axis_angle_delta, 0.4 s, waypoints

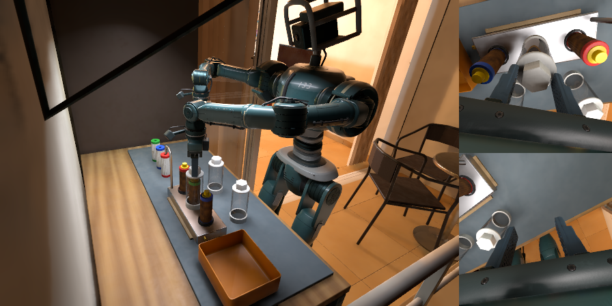R 372 -253 250, -1 0 -100, -33 -94 0, 56. L 503 -3 203, 0 0 -100, -41 -91 0, 49. Base. Camera 824 744 671, -47 -77 -44, -87 49 7

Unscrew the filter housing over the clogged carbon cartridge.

right position: 0.0 0.0 0.1; rotation: 0.77 -0.62 0.17 0.2
left position: 0.0 0.0 0.0; rotation: 0.64 0.55 0.53 0.3; gripper: 1.1
base: -0.1 0.0 0.0
